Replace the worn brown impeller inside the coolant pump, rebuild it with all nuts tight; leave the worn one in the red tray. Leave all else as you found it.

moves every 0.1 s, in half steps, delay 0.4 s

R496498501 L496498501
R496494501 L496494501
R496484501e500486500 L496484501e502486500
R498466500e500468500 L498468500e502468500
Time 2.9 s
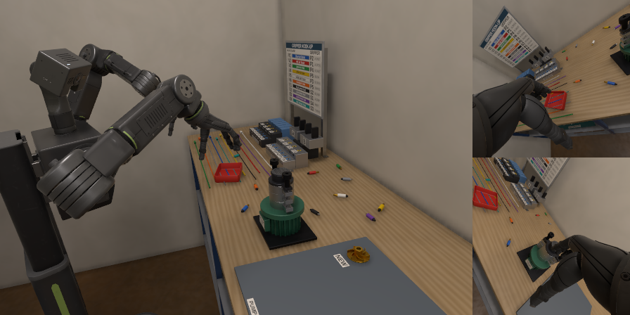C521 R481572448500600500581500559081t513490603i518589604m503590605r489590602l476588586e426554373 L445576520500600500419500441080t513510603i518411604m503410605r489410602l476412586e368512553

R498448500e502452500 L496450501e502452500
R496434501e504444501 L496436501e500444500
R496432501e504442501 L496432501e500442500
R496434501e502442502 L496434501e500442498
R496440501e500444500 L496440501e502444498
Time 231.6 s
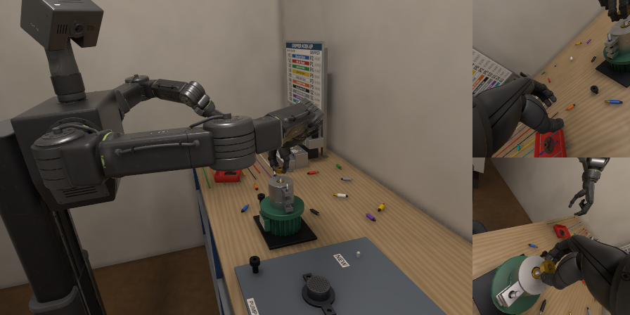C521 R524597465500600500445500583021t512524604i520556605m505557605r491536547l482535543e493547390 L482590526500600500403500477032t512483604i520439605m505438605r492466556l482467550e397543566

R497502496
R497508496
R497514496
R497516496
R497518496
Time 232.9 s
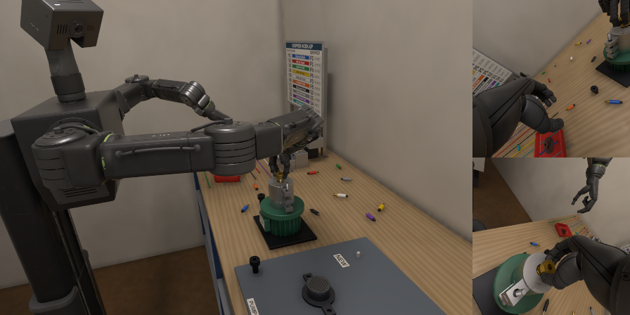C521 R524601464500600500445500583021t512524604i520556605m505557605r491536547l482535543e493549389 L482590526500600500403500477032t512483604i520439605m505438605r492466556l482467550e397543566

R500502498498590500500
R499502496500624500500e494432420
R498502498502636500500
R498502498504626499500
R498502498504608499500
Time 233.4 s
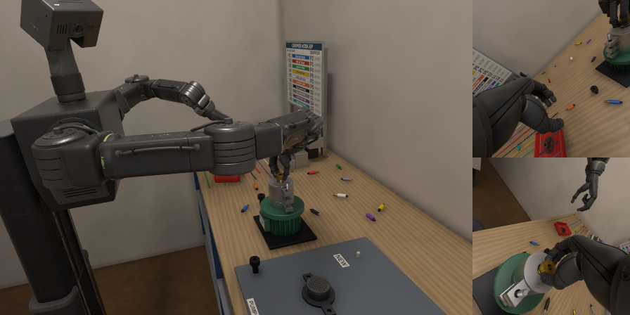C521 R524602464500600500450500587020t512523604i520556605m505556605r491536547l482535543e493548388 L482590526500600500403500477032t512483604i520439605m505438605r492466556l482467550e398543566

R497500496504596501500e466372564
R497502496502596502500e471412561
R497502496500604500500e491474536
R499502496500614498500e509524523
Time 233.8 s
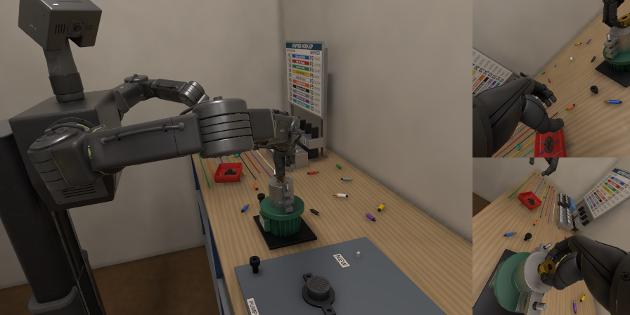C521 R524602465501600498527501596020t512523604i520555605m505556605r491536547l482535543e490529380 L482590526500600500403500477032t512483604i520439605m505438605r492466556l482467550e398542566

R501500496502628498500t505515496r500501500e509528545
R501500496501638496500e498516582
R502500498500646498500
R500500498497638496500e487520609
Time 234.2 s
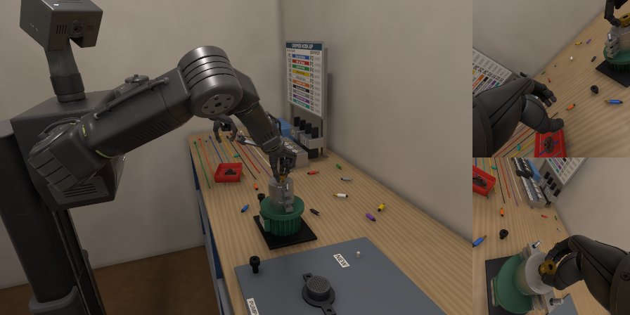C521 R524602465499600499568502574020t510524604i520555605m505556605r491536547l482535543e487518387 L482590526500600500403500477032t512483604i520439605m505438605r492466556l482467550e398543566

R498500498498598498500t501517495m500493497
R497500496498554498500
hold
hold
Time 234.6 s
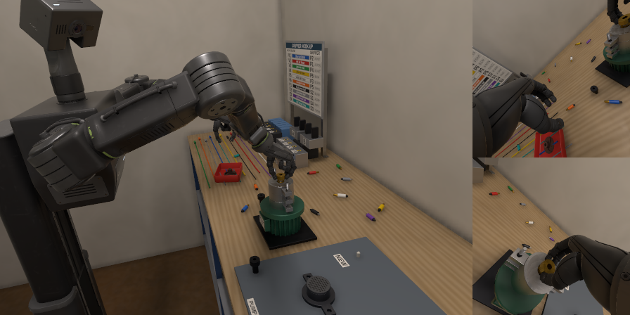C521 R524602464499600501600501498020t513523604i520555605m505555605r491536547l482535543e487522400 L482590526500600500403500477032t512483604i520439605m505438605r492466556l482467550e398543566

hold
Rt502516495
R499500496500498500500t501508498i499497499m500497499
R499500496500488500500t500499500i500501500m500499500
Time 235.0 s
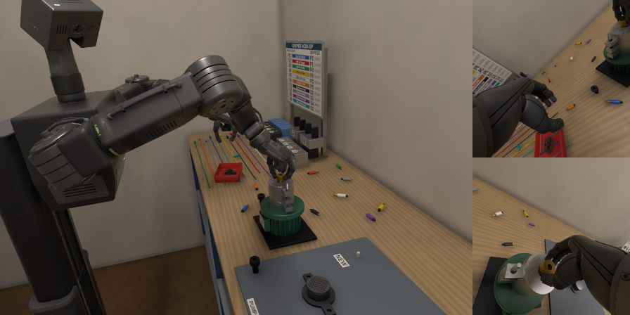C521 R524602465500600501594500467020t512523604i520555605m505555605r491536547l482535543e486523405 L482590526500600500403500477032t512483604i520439605m505438605r492466556l482467550e398543566

R499502496500448500500m500501500
R499500496500406500500t500499500i500502500m500502500e525524411
R497500496500374500500t500499500i500502500m500503500
R499498496500360500500t499497500i500503500m500503500
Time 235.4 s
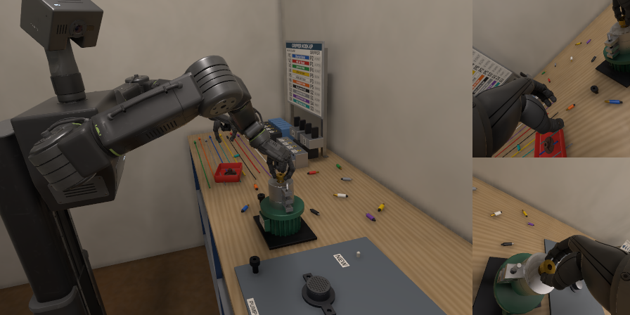C521 R524602465500600500595500468022t512522604i520556605m505556605r491536547l482535543e487523405 L482590526500600500403500477032t512483604i520439605m505438605r492466556l482467550e398543566

R497498496502358500500t500494500i500506500m500505500r500500502l500500502
R497496496502358500500t500495500m500505500r500498505l500498504
R498496498504366499500m501504500r500499503l501497504
R500494500504376499500r500499504l501498504e508564449
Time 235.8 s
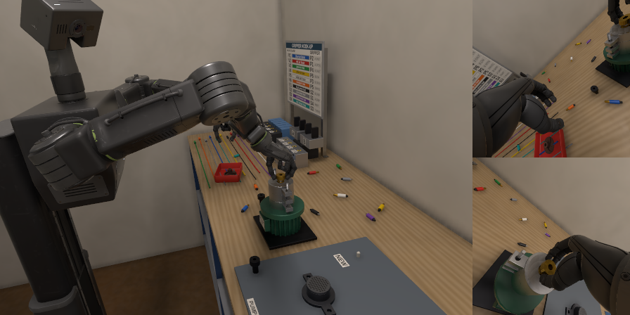C521 R524602465499600499599501516026t512520604i520558605m505558605r491536547l482535543e489525395 L482590526500600500403500477032t512483604i520439605m505438605r492466556l482467550e398543566

R504494501506380499500r500499504l500500502e513610463
R504496499504374501500l500500502
R501496496504362501500t500505500i500497500m500496500r500499502l500500502
R497496496505356503500t500511500i500491500m500490500r500500501
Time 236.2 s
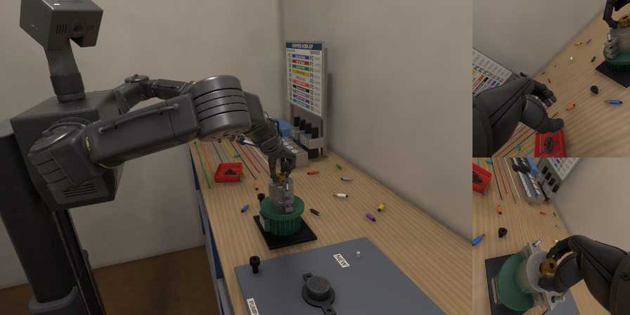C521 R524603464499600497558503581037t512515604i520564605m505564605r492535551l482533547e490529380 L482590526500600500403500477032t512483604i520439605m505438605r492466556l482467550e398543566

R494496499507370503500t500511500i500489500m500489500
R492498502507416503500t501504499i499499500m500499499
R494498499504476501500t501508497i499497499m500498498r500500498l500500498
R495498495500548500500t502518494i498494498m499495497l501500498e500486457
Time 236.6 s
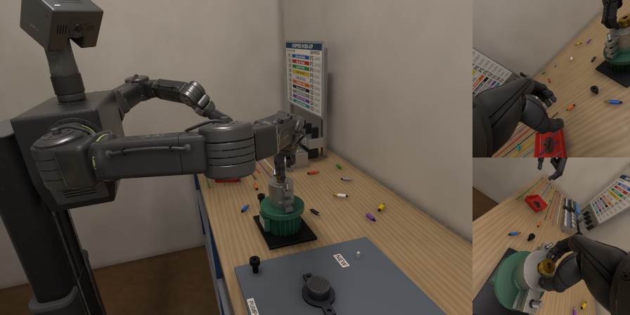C521 R525602464501600497481503598029t512519604i520560605m506560605r492534555l482533550e492549380 L482590526500600500403500477032t512483604i520439605m505438605r492466556l482467550e398543566

R497498494498600500500t502521493i499492498m499493497r500500497
R497498496500630500500t503521493i499489497m500491497l501501498
R496498499502636500500i499488497m500490497r500500498e493416444
R496498499504632499500r500500498l500500498
